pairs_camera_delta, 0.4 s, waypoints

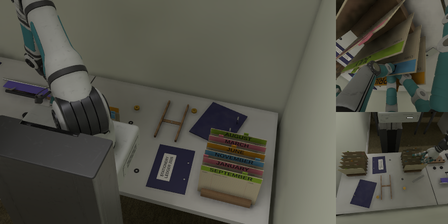R -363 -22 1433, 40 70 59, 23 -71 67, 0, tips 0 -6 145, 110 -36 132, 6 6 148, -6 6 148, -107 -35 134. Base. Camera 1135, 2 -72 -69

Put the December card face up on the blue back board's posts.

position x=+0 y=-8 z=-7 grip=+30 thumb thumb_x=+0 thumb_y=+29 thumb_z=-24 index index_x=-10 index_y=+3 index_z=+8 middle middle_x=-19 middle_y=-24 middle_z=-26 ring ring_x=+19 ring_y=-24 ring_z=-26 little little_x=+6 little_y=+2 little_z=+5
